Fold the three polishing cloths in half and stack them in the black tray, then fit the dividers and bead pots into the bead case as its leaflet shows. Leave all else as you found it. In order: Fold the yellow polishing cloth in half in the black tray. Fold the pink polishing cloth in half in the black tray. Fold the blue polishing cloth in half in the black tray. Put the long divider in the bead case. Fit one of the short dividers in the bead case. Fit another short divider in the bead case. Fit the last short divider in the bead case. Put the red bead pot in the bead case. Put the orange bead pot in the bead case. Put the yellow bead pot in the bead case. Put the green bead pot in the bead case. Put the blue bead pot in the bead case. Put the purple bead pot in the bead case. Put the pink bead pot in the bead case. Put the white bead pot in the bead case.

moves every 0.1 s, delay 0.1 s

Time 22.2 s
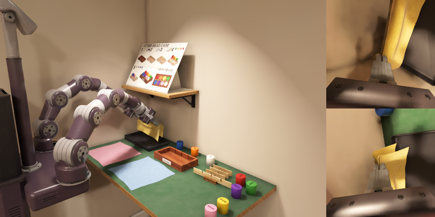C513 R490614619556568548448573456003e434557530 L461617653556568547448573456002e387544580

R512507508 L511507509
R509506505 L508506507
R506505503 L506504504
R504501500 L503501501
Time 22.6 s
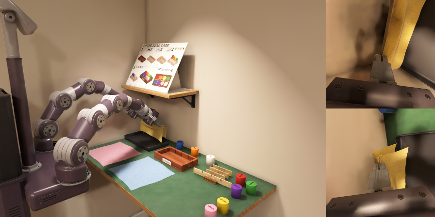C513 R495618624556567548449574456003e437564533 L465620657557568547449574456002e390549584

R502500499
R501499498
L499499499
hold
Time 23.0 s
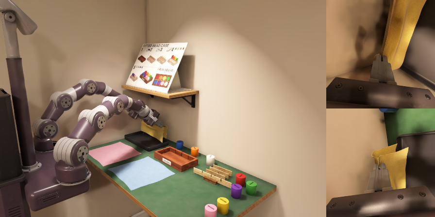C513 R496619624557567548449574457003e437565534 L466621658557567548449574456002e391550584

hold
hold
hold
hold
